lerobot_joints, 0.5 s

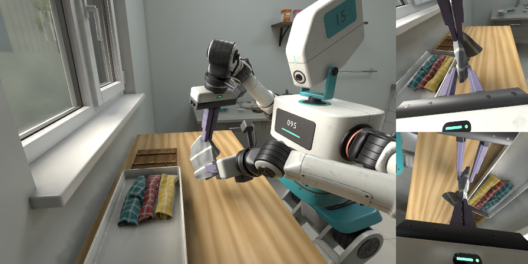R joints 130 -9 -103 53 -60 112 -46, 460 5 240, 7 -29 -96, 97 24 0, 3. L joints 107 62 -101 117 -49 36 -38, 450 54 156, 21 -84 -50, -97 -24 0, 30. Torso joints 212. Base. Camera 633 606 485, -22 -91 -34, -97 24 -1
{"right_j1.pos": 129.6, "right_j2.pos": -9.5, "right_j3.pos": -103.1, "right_j4.pos": 52.7, "right_j5.pos": -59.9, "right_j6.pos": 111.5, "right_j7.pos": -45.9, "right_grip.pos": 2, "left_j1.pos": 107.4, "left_j2.pos": 61.7, "left_j3.pos": -101.2, "left_j4.pos": 117.4, "left_j5.pos": -48.5, "left_j6.pos": 36.2, "left_j7.pos": -37.9, "left_grip.pos": 23, "t1.pos": 212.3, "forward.pos": 0.0, "left.pos": 0.0, "turn_left.pos": 0.0}

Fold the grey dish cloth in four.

{"right_j1.pos": 131.1, "right_j2.pos": -9.7, "right_j3.pos": -105.8, "right_j4.pos": 53.9, "right_j5.pos": -58.7, "right_j6.pos": 111.2, "right_j7.pos": -47.4, "right_grip.pos": 1, "left_j1.pos": 106.2, "left_j2.pos": 61.8, "left_j3.pos": -101.4, "left_j4.pos": 119.0, "left_j5.pos": -49.3, "left_j6.pos": 32.2, "left_j7.pos": -37.7, "left_grip.pos": 23, "t1.pos": 212.5, "forward.pos": -0.2, "left.pos": 0.0, "turn_left.pos": 0.0}
